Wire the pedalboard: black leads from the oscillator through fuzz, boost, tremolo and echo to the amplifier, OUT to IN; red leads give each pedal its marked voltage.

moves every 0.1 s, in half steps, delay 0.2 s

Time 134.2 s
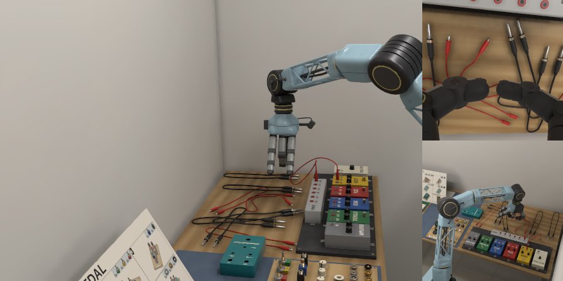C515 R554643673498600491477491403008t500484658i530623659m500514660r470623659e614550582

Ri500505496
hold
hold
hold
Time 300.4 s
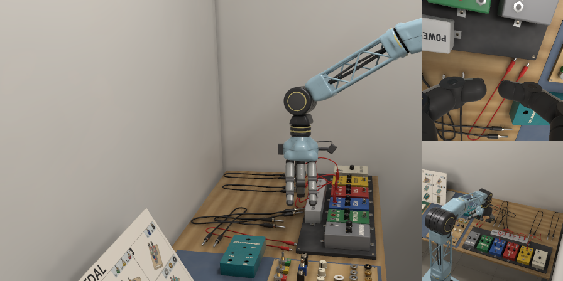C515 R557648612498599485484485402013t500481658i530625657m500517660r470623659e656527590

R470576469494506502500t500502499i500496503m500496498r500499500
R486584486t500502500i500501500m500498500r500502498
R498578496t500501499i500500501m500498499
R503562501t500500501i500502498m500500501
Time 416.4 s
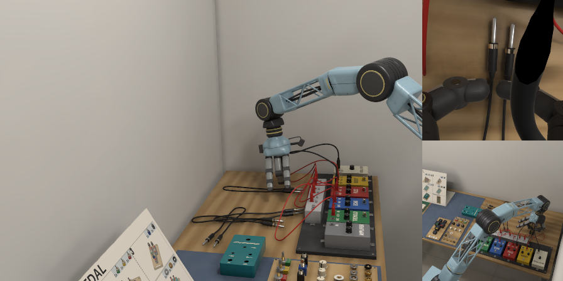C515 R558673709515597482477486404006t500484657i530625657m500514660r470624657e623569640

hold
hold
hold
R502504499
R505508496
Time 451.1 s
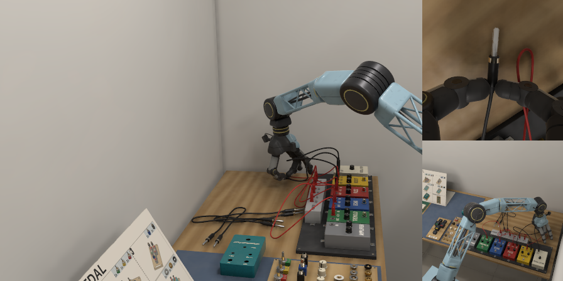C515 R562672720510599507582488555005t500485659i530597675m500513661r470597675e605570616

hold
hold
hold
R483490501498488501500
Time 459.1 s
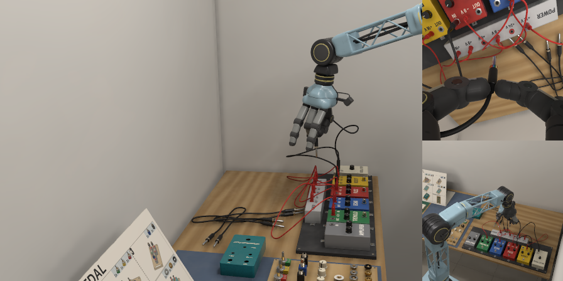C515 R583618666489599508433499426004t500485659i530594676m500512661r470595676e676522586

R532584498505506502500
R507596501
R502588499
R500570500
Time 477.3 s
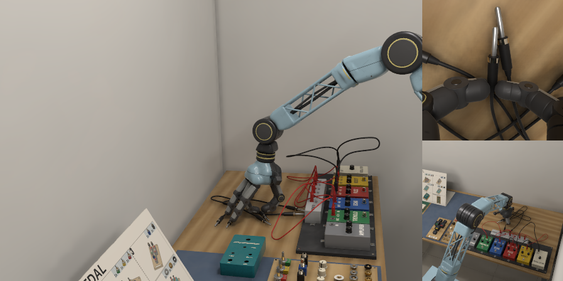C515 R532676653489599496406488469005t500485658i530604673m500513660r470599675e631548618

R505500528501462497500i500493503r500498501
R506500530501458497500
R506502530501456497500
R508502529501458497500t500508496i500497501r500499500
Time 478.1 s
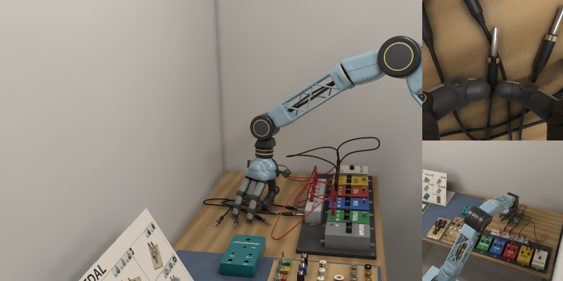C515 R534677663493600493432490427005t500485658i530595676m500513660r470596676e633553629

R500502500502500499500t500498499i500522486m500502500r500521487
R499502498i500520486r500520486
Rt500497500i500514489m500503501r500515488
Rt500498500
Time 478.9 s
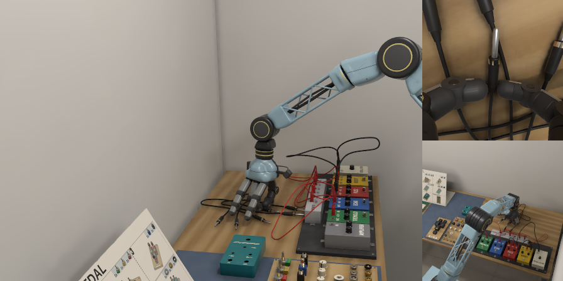C515 R535678664494600494436491424010t500482658i530624657m500515660r470625657e633553629

R493474468501518497500
R486482445503536497500
R482494430504542494500
R483500433504540494500
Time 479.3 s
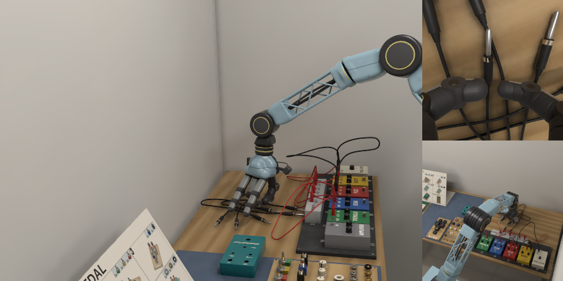C515 R534673661494600495431492428010t500482657i530624657m500515660r470625657e633551626

R489502459503524497500
hold
hold
hold
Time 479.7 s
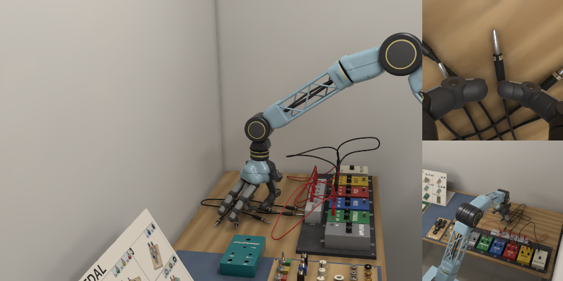C515 R531673648497600499414497448010t500482657i530624657m500515660r470625657e629548616

R499500498
hold
R492502501497488503500
R478504500494466507500t500502500i500498502m500497499r500498501
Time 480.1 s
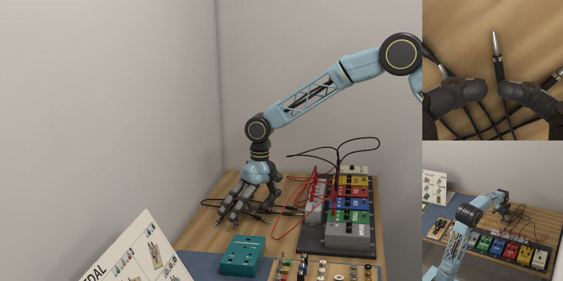C515 R531673648497600499414497448010t500482657i530624657m500515660r470625657e629548616

R477506501494464507500i500501500m500499500r500499500
R487506501495480504500t500501500i500500501
Rt500503499i500496503m500497499r500497503
Rt500500501i500499500m500499500r500501499
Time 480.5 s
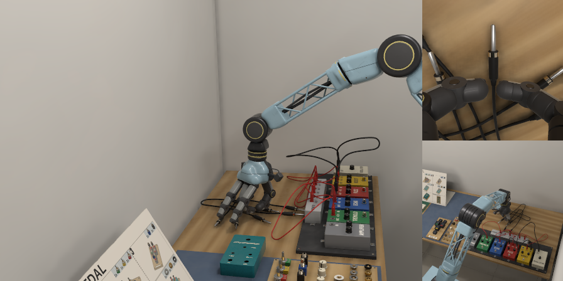C515 R527674648494600495425492434007t500483658i530624657m500514659r470623658e629551620

Rt500502499i500498501m500497499r500498502
Rt500500501i500503497m500501501r500502498
hold
R499504498i500502499
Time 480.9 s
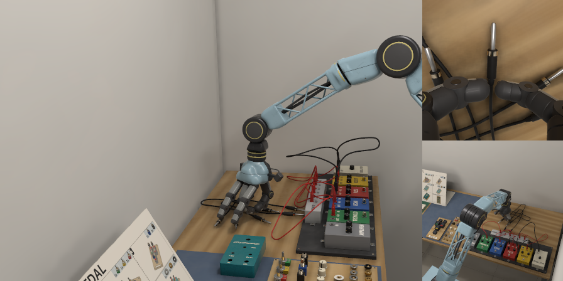C515 R527674648493600494427491432004t500485657i530622659m500512659r470622659e629551621

R501508497502500499500i500501499
R502510499
R502510499
R502512499i500501500
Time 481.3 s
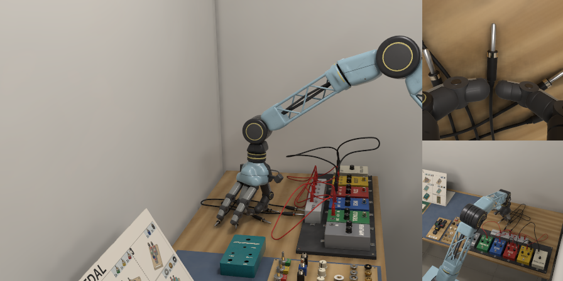C515 R527675648494600494427491432006t500484658i530624657m500513660r470624657e628551621

R500512500
R500510500
R500510500
R500510500
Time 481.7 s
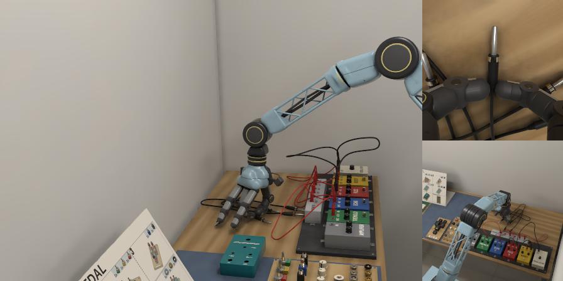C515 R527678648494600494427492432006t500484658i530626656m500513660r470624657e628552621

R500500500
hold
hold
hold
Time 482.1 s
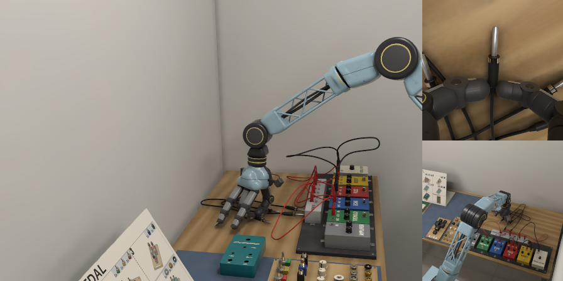C515 R527678648494600494427492432007t500484658i530624657m500514660r470624657e627552622

Rt500500499m500499500
hold
hold
R500498500
R500496500m500498500
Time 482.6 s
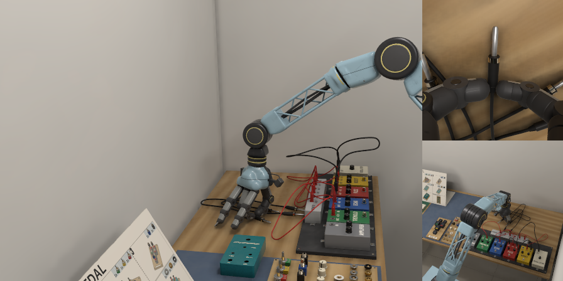C515 R527678648494600494427492432007t500484658i530624657m500514660r470624657e627552622

Rt500503499i500498501m500495498r500497503
Ri500496503r500496504
Ri500495504r500494505
Rt500504498i500497502m500495497r500492506
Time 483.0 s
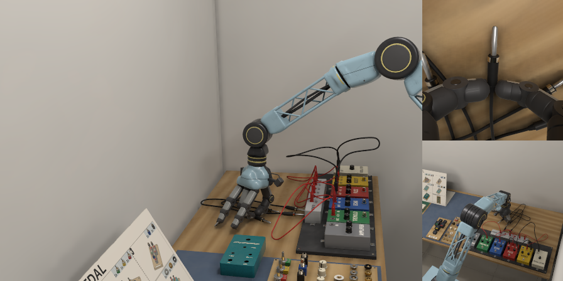C515 R527678648494600494427492432005t500484657i530624658m500513660r470624657e628552621

Ri500499501m500494497r500492506
Rt500505497i500499501m500493496r500492506
R502494499i500499500m500492496r500492505
R502484499t500506497i500498501r500492505
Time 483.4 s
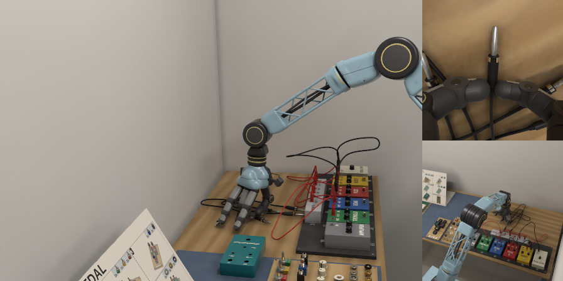C515 R527678648494600494427492432005t500485658i530613667m500513660r470616664e628552621

R500472500i500497502m500491495r500492505
R498468501i500492505r500492505
R500478500r500492505
Rr500493504
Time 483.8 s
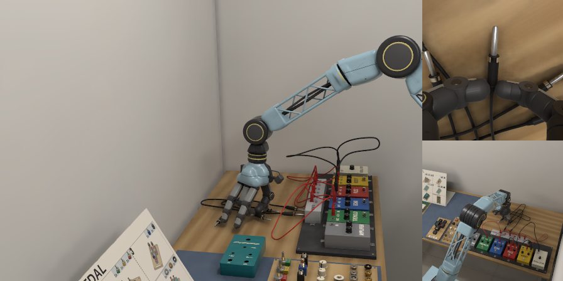C515 R527674648494600494427491432005t500485658i530611668m500513660r470606670e629551621

Ri500495503r500495502
hold
R500496500t500507496i500496502m500490495r500497501
R499480503
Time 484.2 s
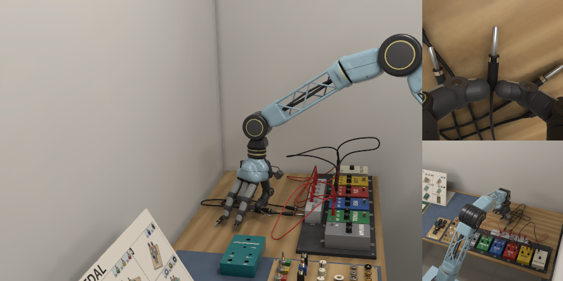C515 R527672648494600494427492432005t500485658i530604673m500513660r470598675e630550620

R497460508501500502500
R496436510502500504500i500498501
R495420513502500504500
R495412513503498503500
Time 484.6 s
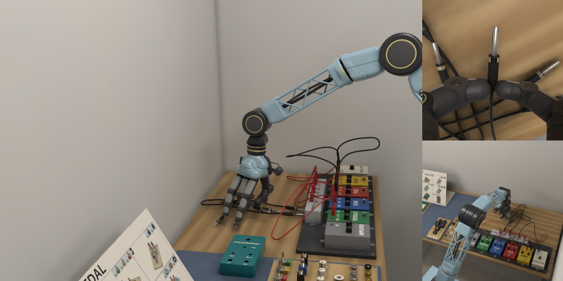C515 R527667649493600495427491432005t500485658i530599675m500513660r470595676e631549620

R493412514503498503500
R494414511502500504500
R495414513502500504500
R495412513503498503500
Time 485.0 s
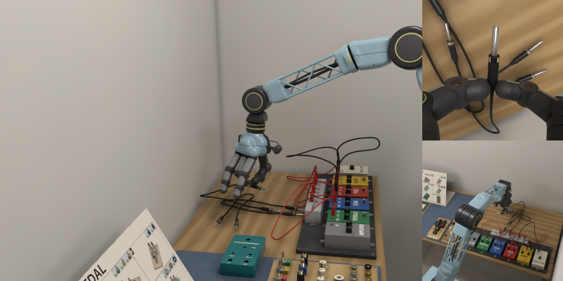C515 R526649652490599497428491431005t500485658i530598675m500513660r470595676e635544617

R495412513503498503500
R495412513502500506500
R497414514502500506500
R499414513504500505500
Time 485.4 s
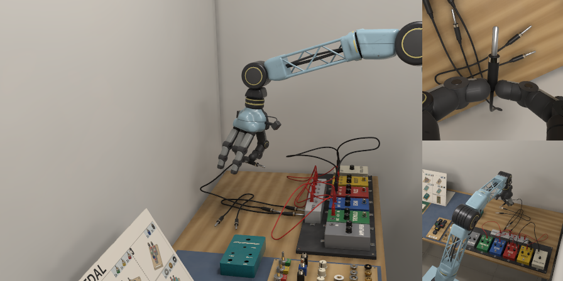C515 R524630654488599498429490430005t500485658i530598675m500513660r470595676e639542614

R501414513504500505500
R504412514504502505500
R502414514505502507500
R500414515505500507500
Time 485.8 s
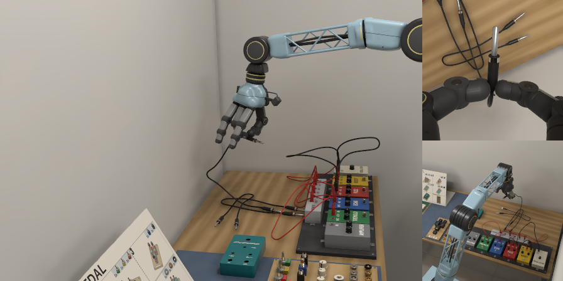C515 R524611657483599501429489430005t500485658i530598675m500513660r470595676e642539613

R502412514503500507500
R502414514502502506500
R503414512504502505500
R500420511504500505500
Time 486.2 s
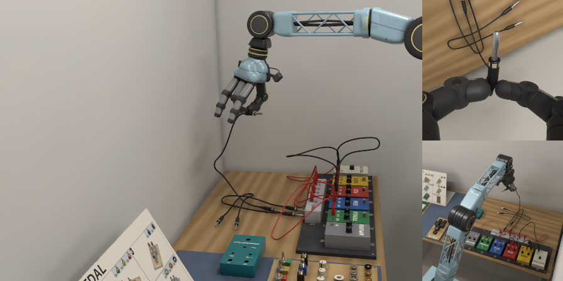C515 R524592661478598504429487430005t500485658i530598675m500513660r470595676e644538611

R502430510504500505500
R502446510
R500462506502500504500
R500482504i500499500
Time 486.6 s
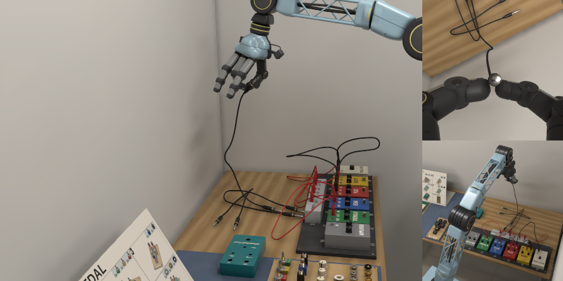C515 R524574663475597507429486430005t500485658i530598675m500513660r470595676e642539612

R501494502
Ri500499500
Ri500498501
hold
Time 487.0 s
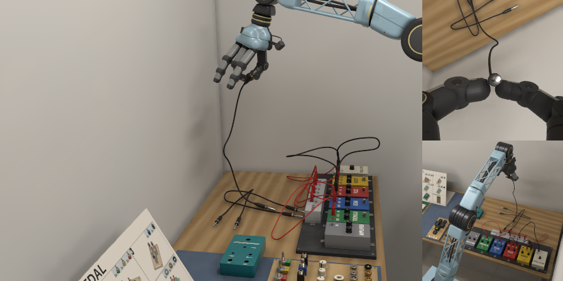C515 R524569664473596507430486430005t500485658i530597676m500513660r470595676e642539612

R500496500
R497482503502502504500
R495464504501502508500
R492446508501502513500
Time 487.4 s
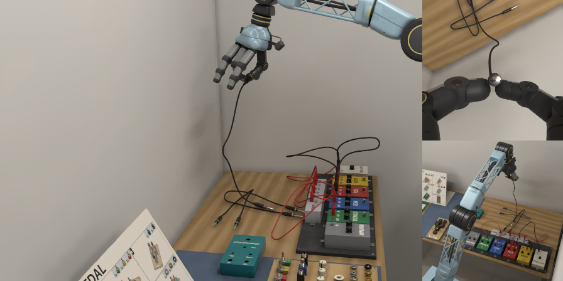C515 R524569664473596507430486430005t500485658i530595676m500513660r470595676e641539612

R489436511502502514500
R489432511502502514500
R490430508501502517500
R490430508501502517500
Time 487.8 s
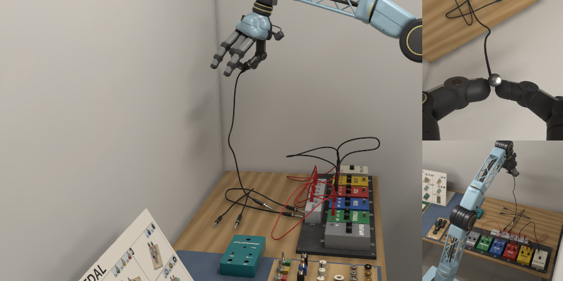C515 R522558666466594509430481431005t500485658i530595676m500513660r470595676e640540613

R489432509500502515500
R487440510502502514500
R490448508501504513500
R495458504502502510500
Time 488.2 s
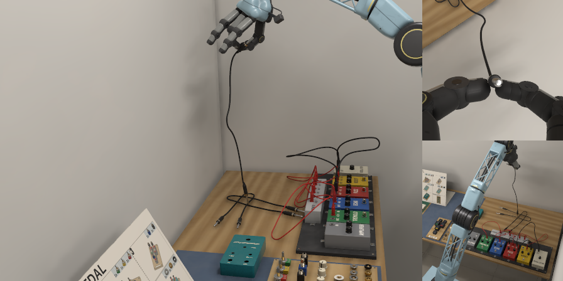C515 R520543668455589509432472433005t500485658i530595676m500513660r470595676e636543615

R493474503500502506500
R497486503
hold
hold
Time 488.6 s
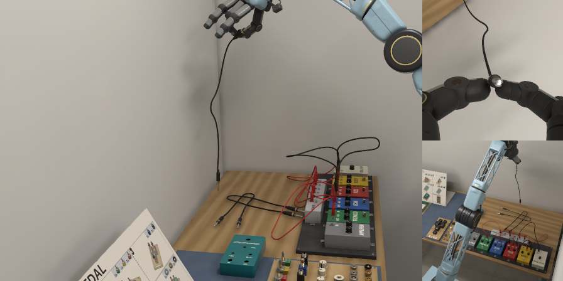C515 R518534669449585511432468434005t500485658i530595676m500513660r470595676e631547617

hold
hold
hold
hold
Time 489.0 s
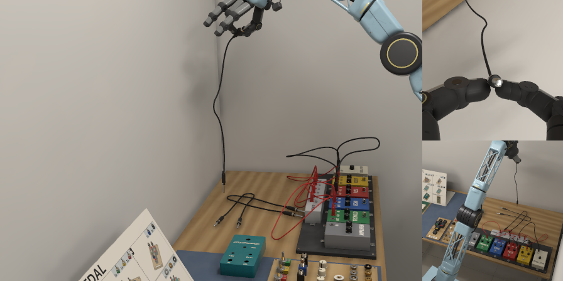C515 R518533670449585511432468434005t500485658i530595676m500513660r470595676e629549617

hold
hold
hold
hold
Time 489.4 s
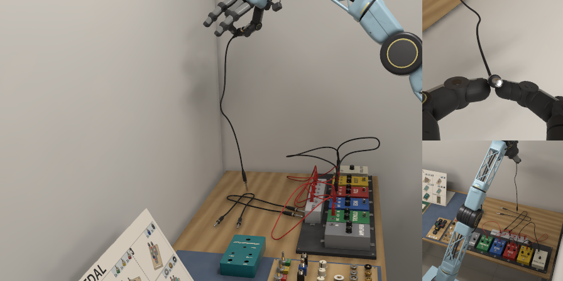C515 R518533670449585511432468434005t500485658i530595676m500513660r470595676e629549617

hold
hold
hold
hold
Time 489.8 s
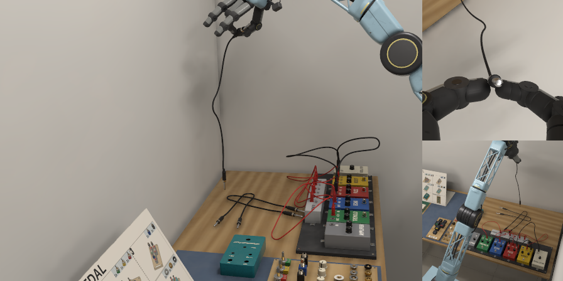C515 R518533670449585511432468434005t500485658i530595676m500513660r470595676e629549617

hold
hold
hold
hold
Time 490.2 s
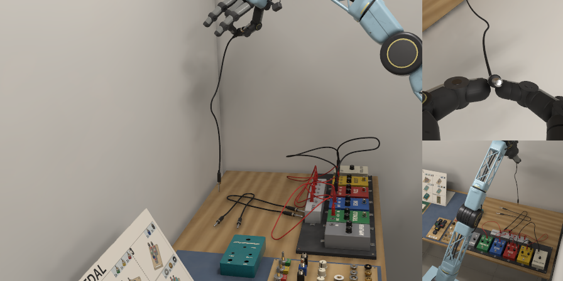C515 R518533670449585511432468434005t500485658i530595676m500513660r470595676e629549617

hold
hold
hold
hold
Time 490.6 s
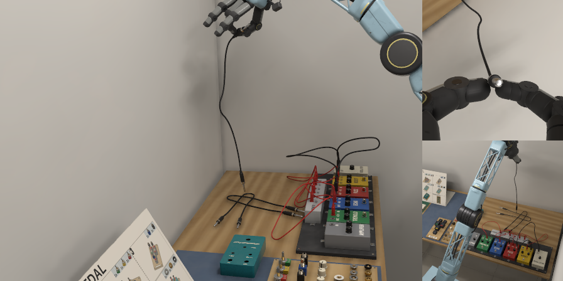C515 R518533670449585511432468434005t500485658i530595676m500513660r470595676e629549617

hold
hold
hold
hold
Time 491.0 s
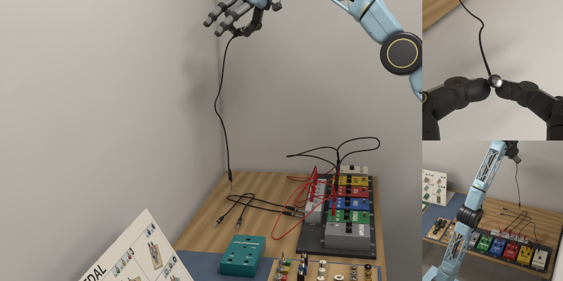C515 R518533670449585511432468434005t500485658i530595676m500513660r470595676e629549617

hold
hold
hold
hold
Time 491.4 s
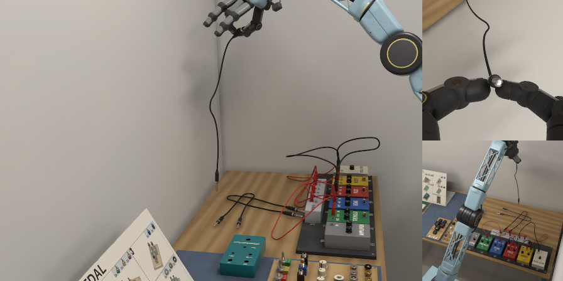C515 R518533670449585511432468434005t500485658i530595676m500513660r470595676e629549617

hold
hold
hold
hold
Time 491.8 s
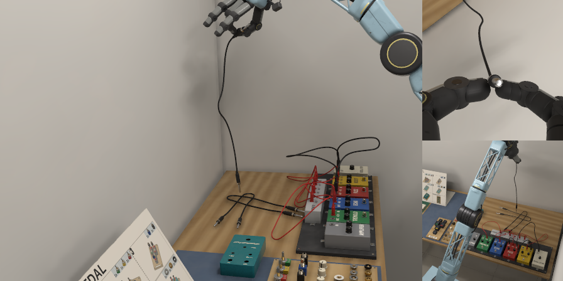C515 R518533670449585511432468434005t500485658i530595676m500513660r470595676e629549617

hold
hold
hold
hold
